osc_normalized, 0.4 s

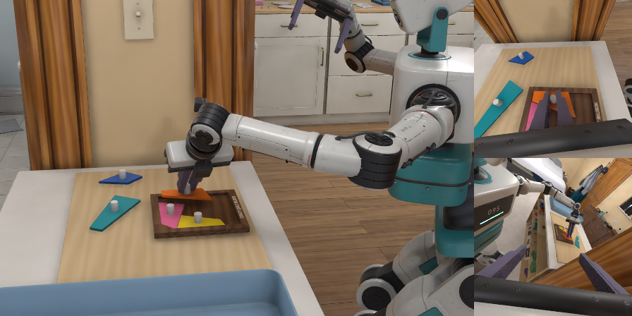R 366 -91 1134, 6 85 -52, 88 20 43, 128. L 548 406 879, 40 -53 -74, -80 -60 0, 15. Base. Camera 79 1603 1427, 27 -90 -35, -96 -29 1

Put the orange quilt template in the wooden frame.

[0.000, 0.000, 0.000, 0.000, 0.000, 0.000, -1.00, 0.006, -0.005, -0.026, -0.006, 0.000, -0.016, 1.00, 0.000, 0.000, 0.000]
